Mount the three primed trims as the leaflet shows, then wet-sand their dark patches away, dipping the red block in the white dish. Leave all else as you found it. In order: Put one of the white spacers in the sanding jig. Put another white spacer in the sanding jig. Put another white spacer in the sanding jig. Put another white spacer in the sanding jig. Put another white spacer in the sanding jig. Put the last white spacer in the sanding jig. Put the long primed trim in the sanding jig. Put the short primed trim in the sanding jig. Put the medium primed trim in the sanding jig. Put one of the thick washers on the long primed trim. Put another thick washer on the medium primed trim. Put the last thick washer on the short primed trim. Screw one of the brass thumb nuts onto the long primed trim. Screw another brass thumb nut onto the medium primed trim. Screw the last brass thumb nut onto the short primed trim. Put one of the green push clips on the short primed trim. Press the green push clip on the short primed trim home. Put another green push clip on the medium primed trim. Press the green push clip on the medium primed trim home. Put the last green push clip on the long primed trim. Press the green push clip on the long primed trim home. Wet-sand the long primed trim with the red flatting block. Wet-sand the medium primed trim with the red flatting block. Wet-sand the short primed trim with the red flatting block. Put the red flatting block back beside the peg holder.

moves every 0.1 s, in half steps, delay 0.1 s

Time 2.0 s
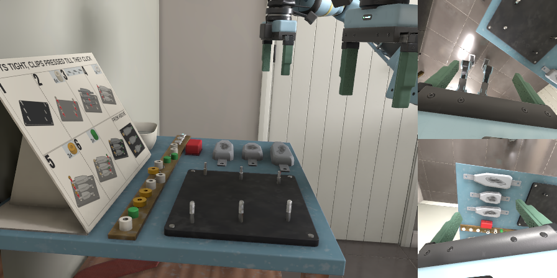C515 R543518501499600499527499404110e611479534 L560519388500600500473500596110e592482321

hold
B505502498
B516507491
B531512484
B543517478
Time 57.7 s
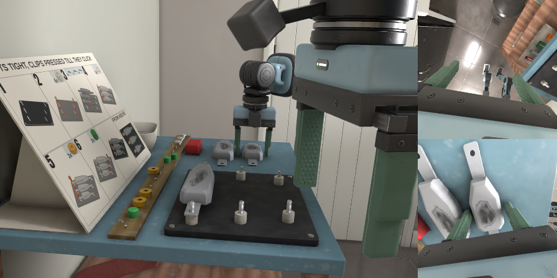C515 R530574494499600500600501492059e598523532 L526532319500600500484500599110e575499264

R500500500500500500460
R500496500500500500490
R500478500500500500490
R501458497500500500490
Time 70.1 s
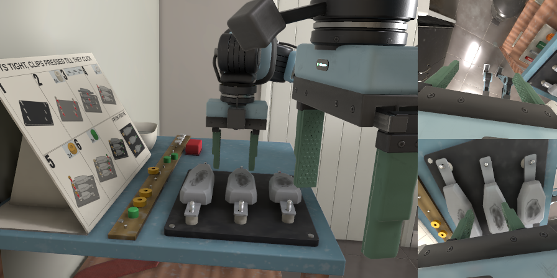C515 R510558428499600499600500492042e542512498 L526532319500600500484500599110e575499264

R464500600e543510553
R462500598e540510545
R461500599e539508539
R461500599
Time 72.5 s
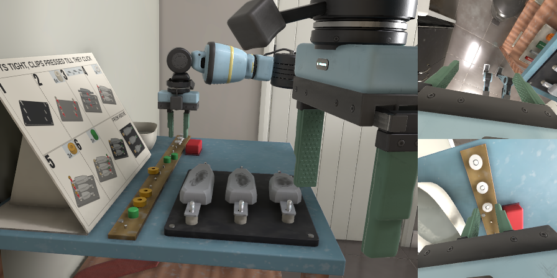C515 R478568512500600500600500492031e555518513 L526532319500600500484500599110e575499264

R500516500
hold
hold
R500500500500500500469
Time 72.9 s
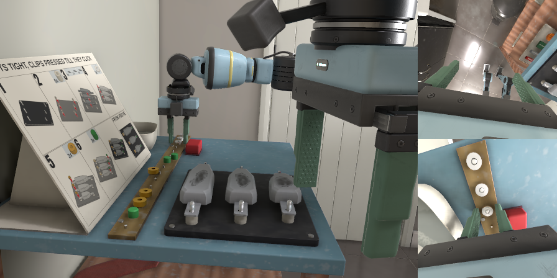C515 R478571512500600500600500492031e555520514 L526532319500600500484500599110e575499264

hold
hold
hold
R500496500
R500478500
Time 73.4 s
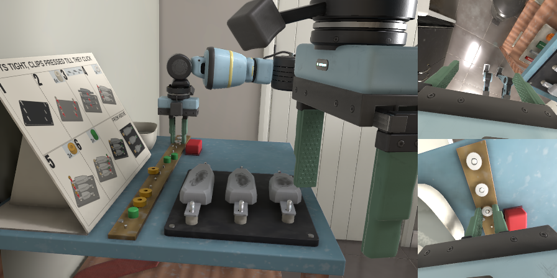C515 R478571512500600500600500492021e556520514 L526532319500600500484500599110e575499264

R501458494
R504444471
R507440442
R510460418
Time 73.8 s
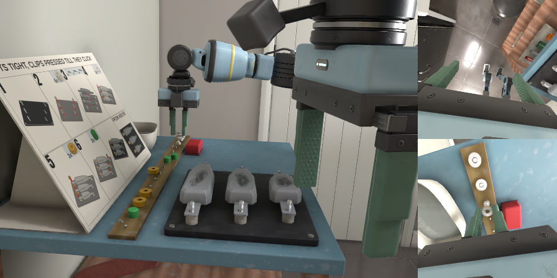C515 R479562507499600500600501492021e555517513 L526532319500600500484500599110e575499264

R512484403e495488496
R513498397
R513500397
R514502399
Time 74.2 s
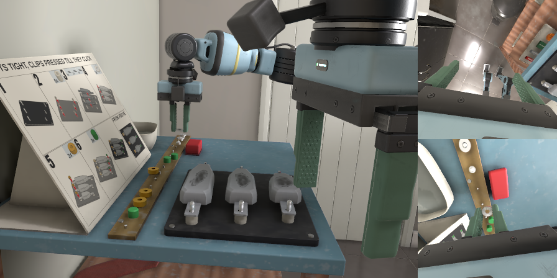C515 R481558489499600500600501492021e554515512 L526532319500600500484500599110e575499264

R513500397
R513500397e472492473
R513500397e473488470
R514500399
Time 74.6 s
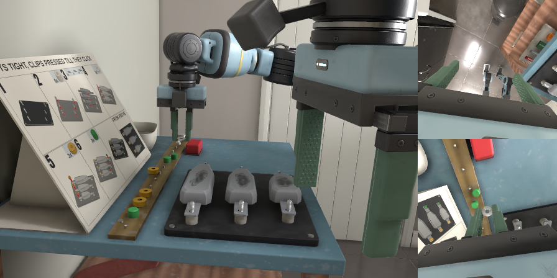C515 R484558464500600500600500492021e547514505 L526532319500600500484500599110e575499264

R513500397
R513500397
R513500397e464494450
R514500399e466490446
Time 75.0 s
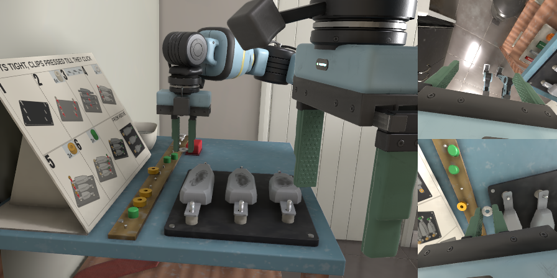C515 R487558441500600500600500492021e539513495 L526532319500600500484500599110e575499264

R514500399e465488441
R513500397
R513502397
R513496397
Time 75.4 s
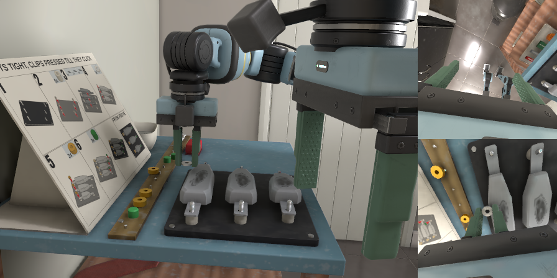C515 R490558422500600501600500492021e533512485 L526533319500600500484500599110e575500264

R514500399
R512502400e479496422
R510506408e485494428
R508510437
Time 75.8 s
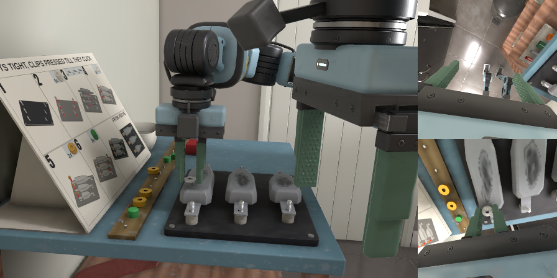C515 R493558396500600500600500492021e526510463 L526532319500600500484500599110e575498264

R505516465
R501510487
R501504497
hold
